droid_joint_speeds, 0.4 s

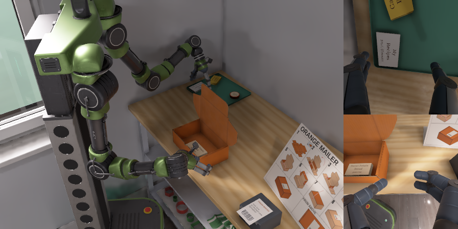R joints 24 -13 125 65 -111 41, 455 -187 119, 66 40 -64, 53 -85 2, 51, tips 0 -35 131, 12 33 132, -12 33 132. L joints 43 24 84 41 -108 96, 504 525 60, -2 2 -100, 59 -81 -2, 126, tips 0 75 145, 12 -74 147, -12 -74 147. Torso joints 601. Base. Camera 355 -1387 1296, -1 80 -60, 100 -3 -6

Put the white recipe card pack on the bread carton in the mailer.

[0.00, 0.00, 0.00, 0.00, 0.00, 0.00, 0.60, 0.000, 0.000, 0.000, 0.000, 0.000, 0.000, 0.000, 0.000, 0.000, -0.01, -0.02, -0.16, -0.03, 0.14, -0.11, 0.00, 0.000, 0.000, 0.000, 0.000, 0.000, 0.000, 0.000, 0.000, 0.000, 0.000, 0.000, 0.000, 0.000]
